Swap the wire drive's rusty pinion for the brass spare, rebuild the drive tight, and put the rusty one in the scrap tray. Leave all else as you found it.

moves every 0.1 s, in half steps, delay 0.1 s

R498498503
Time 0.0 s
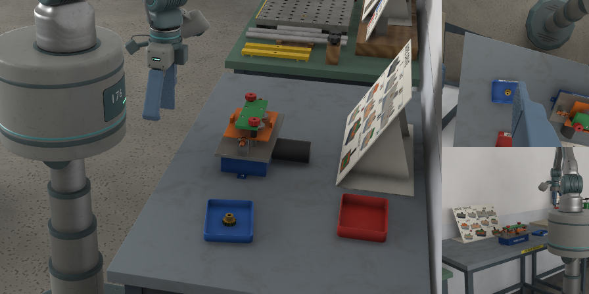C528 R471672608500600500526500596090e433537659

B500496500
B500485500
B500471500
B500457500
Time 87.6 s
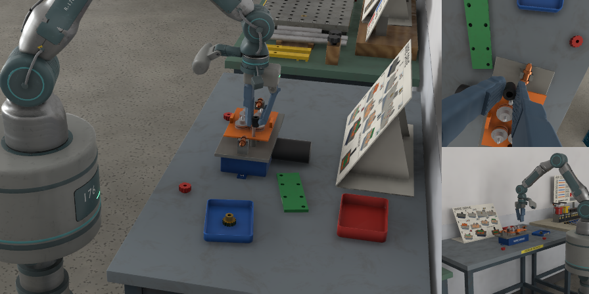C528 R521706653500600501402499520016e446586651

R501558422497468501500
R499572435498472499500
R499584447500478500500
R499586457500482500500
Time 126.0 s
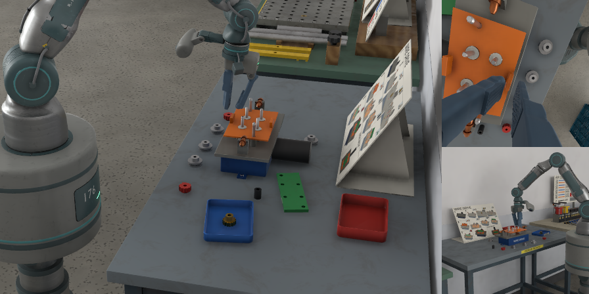C528 R507707689492600502403491522017e441584667

hold
hold
hold
R497516498
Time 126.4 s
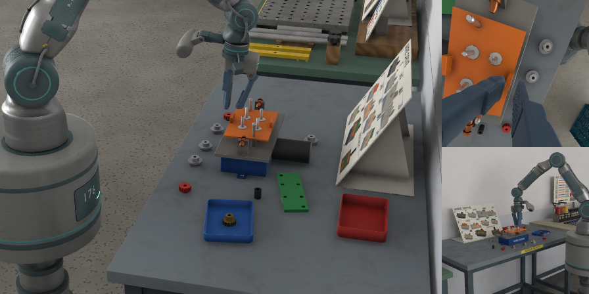C528 R507707689492600502403491522017e441584667

R497538498
R498550496
R499544497
R501524498
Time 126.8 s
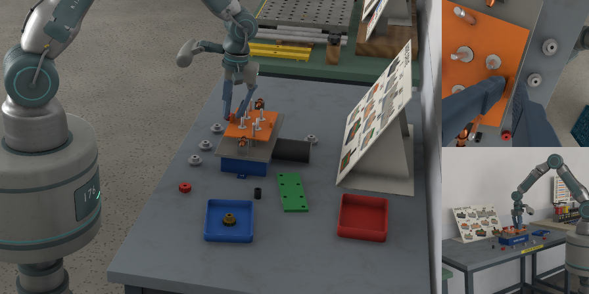C528 R508716689491600502403491522017e446588668

R501506498
hold
R499498497
R498498499500500500482
hold
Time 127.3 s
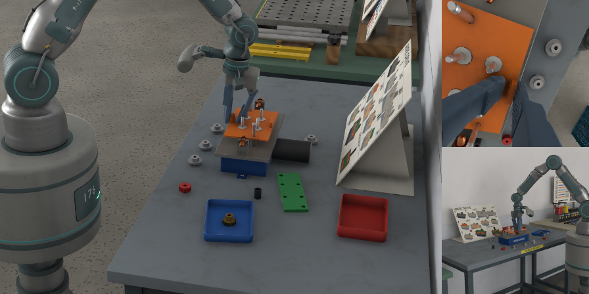C528 R508718688491600502403491522017e447589668

hold
hold
hold
hold
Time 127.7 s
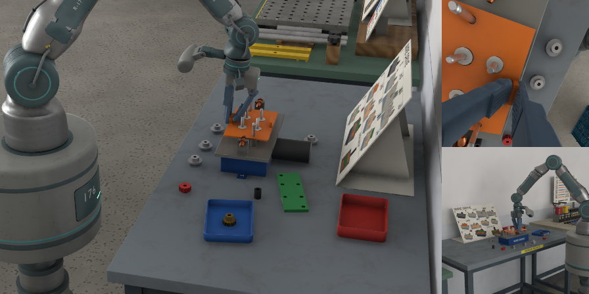C528 R508718689491600502403491522007e447589668

R497488498
R497474498
R497458498
R496444499
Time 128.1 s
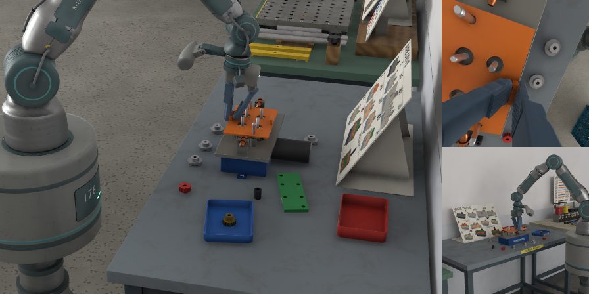C528 R508714688491600502403491522007e445587667

R497442501
R496450499
R497468498
hold
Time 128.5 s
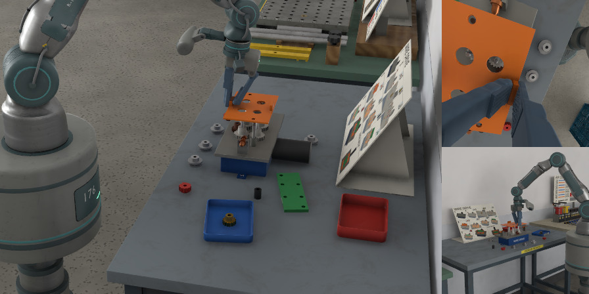C528 R508704689491600502403491522007e440584666

hold
hold
R498496499
R503496507
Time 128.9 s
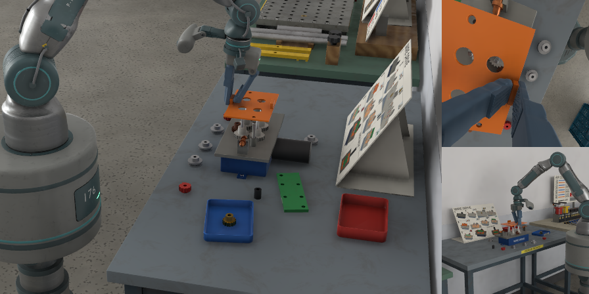C528 R508704689491600502403491522007e440584666

R512496522
R526496545
R540496567499500497500
R549498579
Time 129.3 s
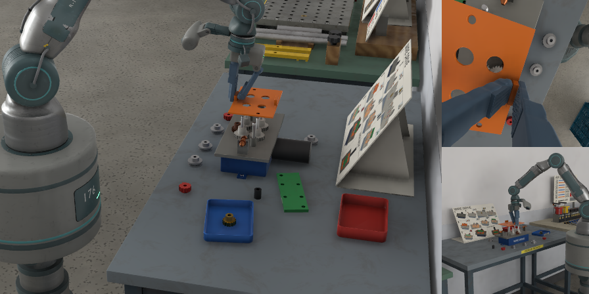C528 R513704697491600502403491522007e444587670

R552498586
R552496589
R554496590
R554502590
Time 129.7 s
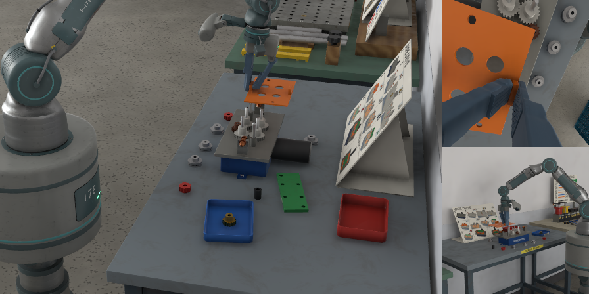C528 R525704716491600501403491522007e452597680

R555508588
R553514587
R552522586
R547538578
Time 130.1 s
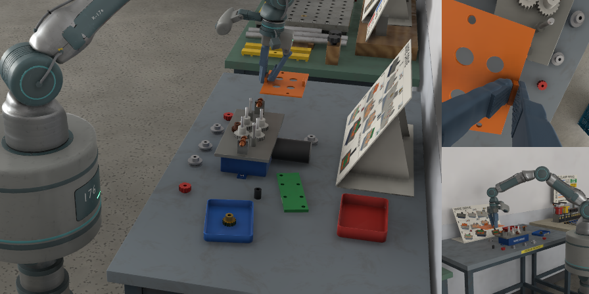C528 R537708736491600501403491522007e462612691

R540560567
R531580548
R518594531
R511596517
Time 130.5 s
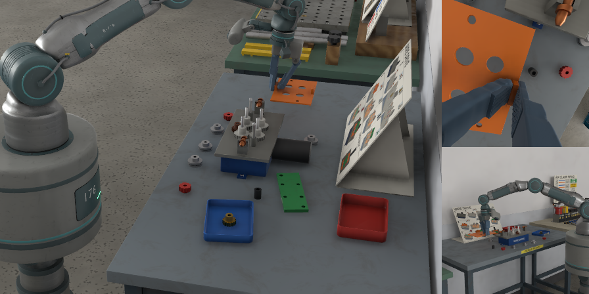C528 R543723746491600501403491522007e469631699

R505590510
R503576507
R501556503
R500532500
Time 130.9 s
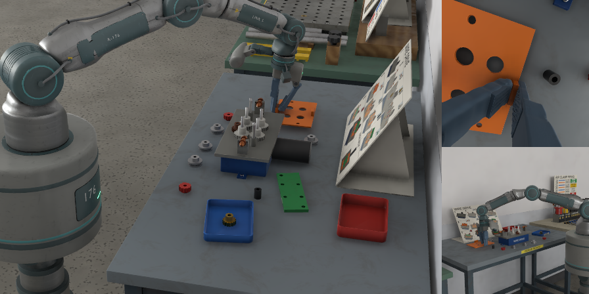C528 R544739748492600502403492522007e472642701

hold
R497500498
hold
hold
R497500498500502500513
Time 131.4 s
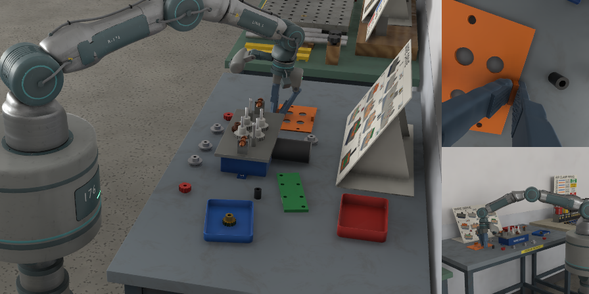C528 R544741748492600502403492522007e472643701

hold
hold
hold
R497490498
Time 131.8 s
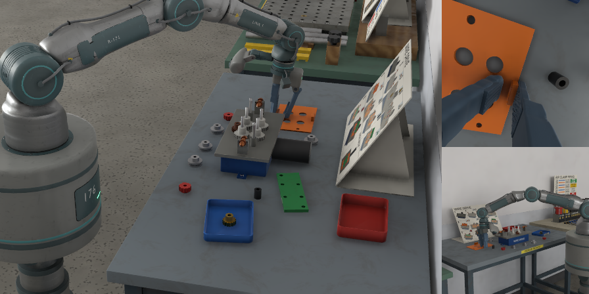C528 R544741748492600502403492523020e472643701

R494472498
R490444493498506499500
R485418486498520496500
R482408469496544495500
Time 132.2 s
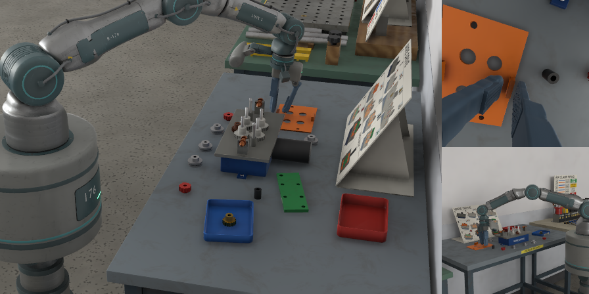C528 R543732747493600502404493529020e470635700

R476412449494572494500
R470420435495590492508
R468424432497598491500
R466432431497600491500
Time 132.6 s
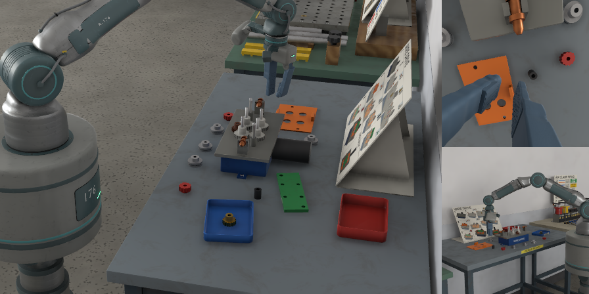C528 R538715735500600501437499577028e462613692

R466444431498602489500
R466456431500602488500
R466464431503602488500
R468474429505600489500
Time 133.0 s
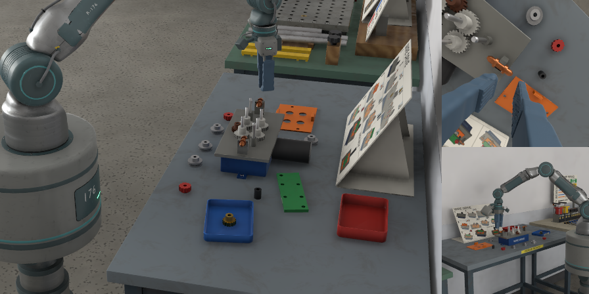C528 R531706719508600499514500599028e452597683

R468480429506600487500
R466486431509600487500
R465490432510600485500
R466494431511600486500
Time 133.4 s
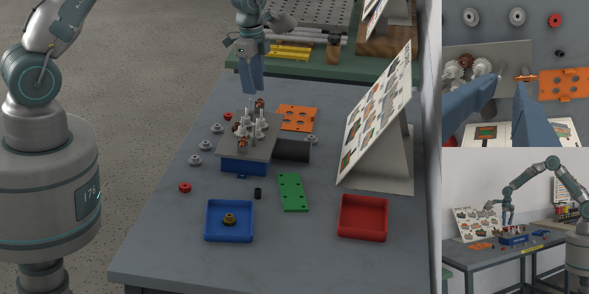C528 R525704706515599497570491571028e443588676

R469498430513600487500
R468502432516596486500
R469506434516592486500
R472508444513578487500
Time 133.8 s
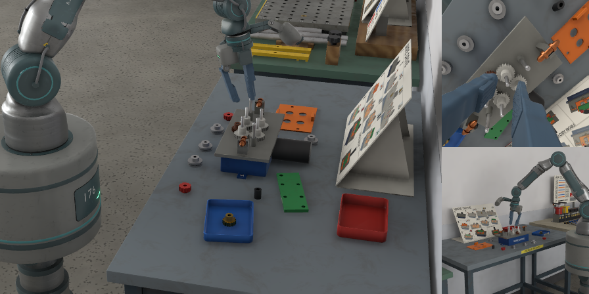C528 R519705692522597496597478508028e436582669

R480510458511558490500
R487508475506536494500
hold
hold
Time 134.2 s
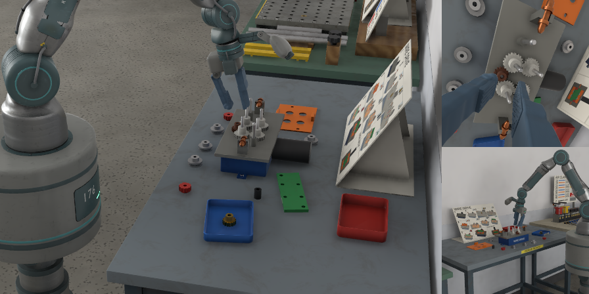C528 R517706686525597494594474478028e434580667

R496496499500500500500
hold
hold
hold
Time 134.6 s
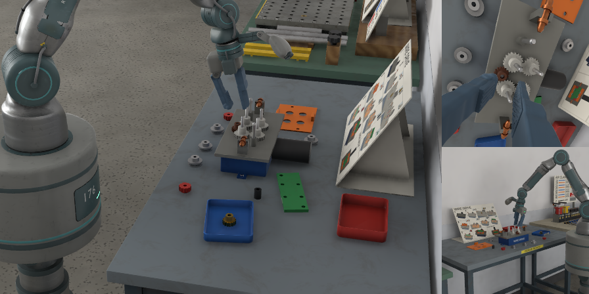C528 R517706687525597494594474478028e434580667

R498516499
R498534499
R498550499
R497554498
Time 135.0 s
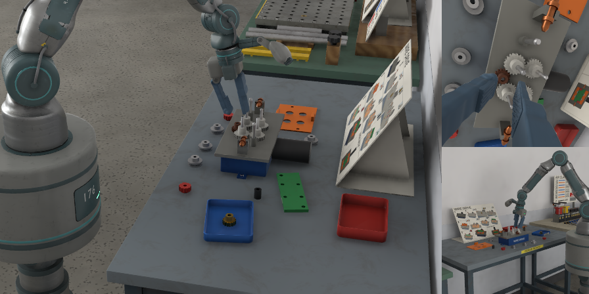C528 R517714687525597494594474478028e437583668

R497550498
R497540498
R496520499
R493506500
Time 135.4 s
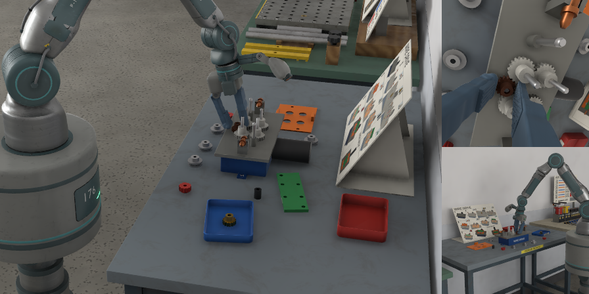C528 R517721686525597494594474478028e442586670

hold
hold
hold
R496500499499500502472
hold
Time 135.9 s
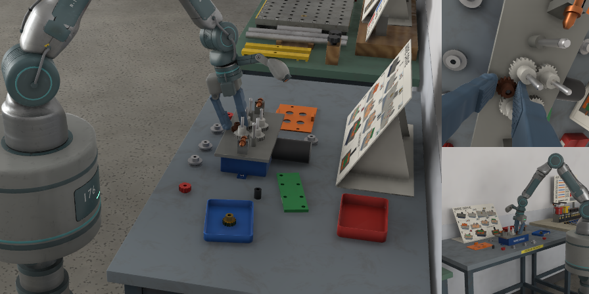C528 R517721687526596494594474478028e442586670

hold
hold
hold
hold
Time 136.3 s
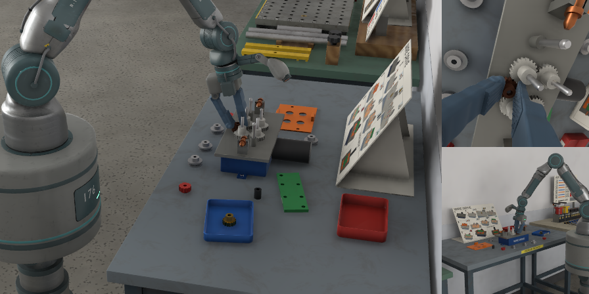C528 R516721687525597494594474479017e442586670

R498496499
R498480499
R498460499
R497436498
R497424498
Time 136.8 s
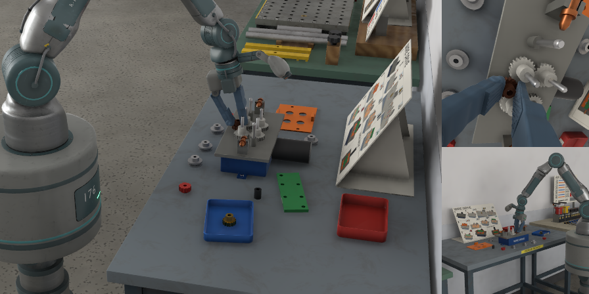C528 R516717687525597494594474479017e438583669

R498430499
R500448500
R500472500
R498488499
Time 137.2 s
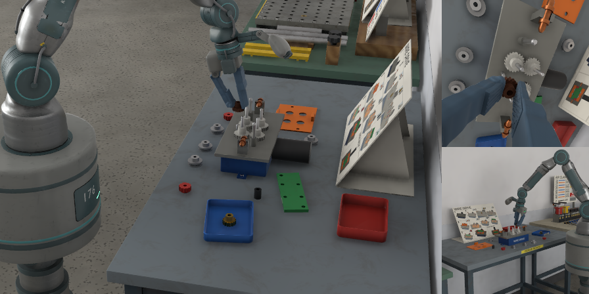C528 R516704687525597494594474479017e432580667

hold
hold
hold
R511494483
R525490466501498498500
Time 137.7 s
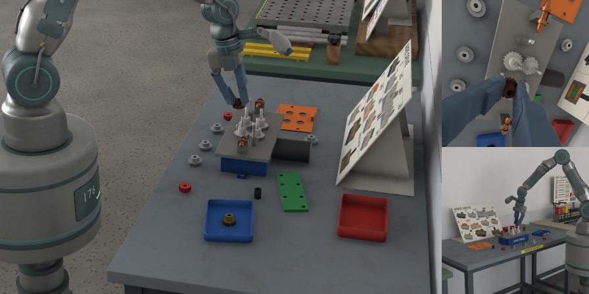C528 R518703685525597494594474479017e433580666

R544488443
R557488427
R567490419
R571494417498498499500
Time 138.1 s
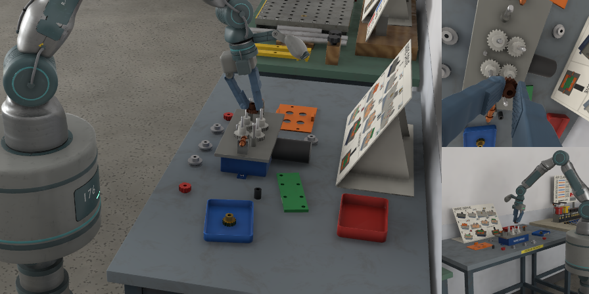C528 R531702670525597495595475479017e438582661

R570498414
R570502414
R570504414
R570504414499498497500
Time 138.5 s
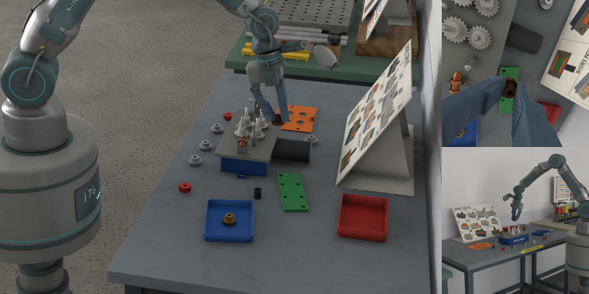C528 R546703653525597495595475480017e448588655

R570504414
R569504416
R569504416
R570504414499498497500
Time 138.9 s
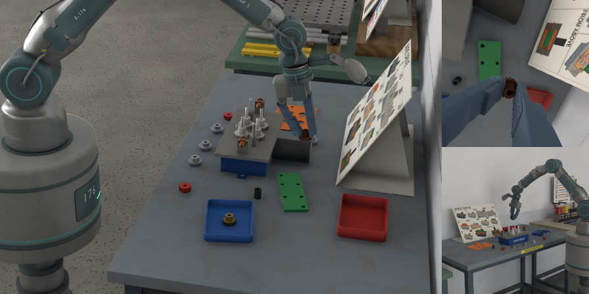C528 R561704636525597495595475482017e459597647

R570504414
R571506417
R569510419
R566522421
